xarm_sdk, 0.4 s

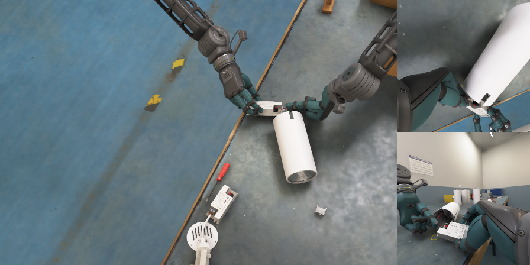R 468 209 32, 13 76 -64, 87 22 44, 34, tips 14 22 124, 23 71 125, 6 71 125, -10 43 56. L 446 299 41, 13 -94 -30, 5 -30 95, 0, tips 13 -40 126, 17 -50 125, 7 -44 68, -10 -41 61. Base. Camera 1242 498 1352, -42 -27 -87, -42 90 -8
right.set_servo_cartesian([468.3, 209.1, 32.2, 145.5, -39.1, 127.8])
right.set_gripper_position(302)
right.move_thumb(14.4, 22.0, 124.0)
right.move_index(23.1, 71.3, 125.3)
right.move_middle(5.9, 70.8, 124.9)
right.move_ring(-10.0, 43.4, 55.6)
left.set_servo_cartesian([446.0, 298.9, 41.1, 107.7, 0.5, 8.2])
left.set_gripper_position(0)
left.move_thumb(13.5, -40.2, 125.8)
left.move_index(16.8, -49.8, 125.0)
left.move_middle(6.6, -44.0, 67.8)
left.move_ring(-9.9, -41.3, 60.7)
base.move(0.0, 0.0, 0.0)

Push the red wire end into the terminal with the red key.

right.set_servo_cartesian([468.6, 209.1, 32.4, 145.4, -39.1, 127.8])
right.set_gripper_position(169)
right.move_thumb(17.3, 52.9, 114.1)
right.move_index(21.6, 55.2, 121.2)
right.move_middle(5.7, 57.2, 119.9)
right.move_ring(-9.9, 42.8, 55.8)
left.set_servo_cartesian([448.0, 297.5, 37.8, 104.2, -0.1, 12.3])
left.move_thumb(15.4, -51.8, 122.5)
left.move_index(17.7, -42.8, 122.4)
left.move_middle(6.6, -44.0, 67.4)
left.move_ring(-9.9, -41.3, 60.8)
base.move(0.0, -0.1, 0.0)
